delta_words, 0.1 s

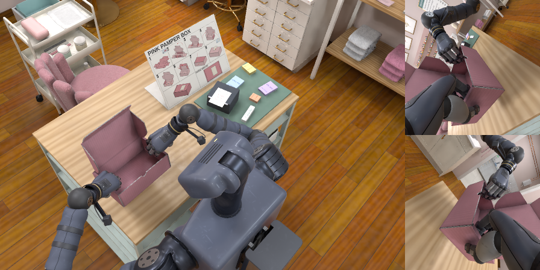R -136 1221 797, -30 94 17, -68 -9 -73, 4, tips 15 32 123, 20 51 125, 4 52 125, -12 53 122, -29 53 109. L -292 1220 632, -19 94 30, -68 9 -72, 5, tips 16 -39 124, 23 -57 127, 4 -60 124, -13 -59 122, -28 -57 109. Base. Camera 2233, 2 81 59, 100 -3 0

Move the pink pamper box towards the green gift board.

R right 0 tipaway 0 close 4t503520493i500488495m500492495r500497498l501499500 L left 1 near 1 tipaway 0 close 5t503480492i497518493m500502499r501506498l500501500 B500500518
